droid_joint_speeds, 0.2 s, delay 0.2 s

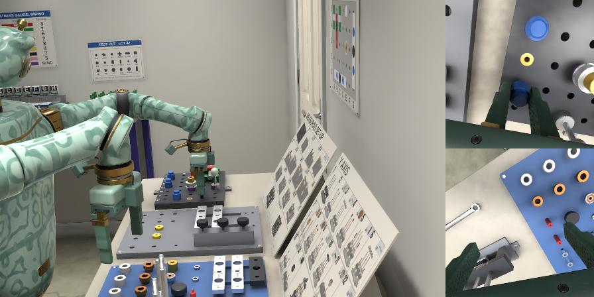R joints 124 53 -100 114 144 -114 107, 447 -238 167, -1 0 -100, 17 99 0, 110. L joints 106 71 -102 102 121 -100 67, 473 411 34, -1 0 -100, -12 99 0, 24. Torso joints 270. Base. Camera 785 -1147 599, -15 95 -27, 99 14 -6

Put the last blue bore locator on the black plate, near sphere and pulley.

[0.00, 0.00, 0.00, 0.00, 0.00, 0.00, 0.00, 0.00, 0.00, 0.02, 0.00, 0.01, 0.00, 0.00, -0.01, 1.00, 0.000, 0.000, 0.000, 0.00]
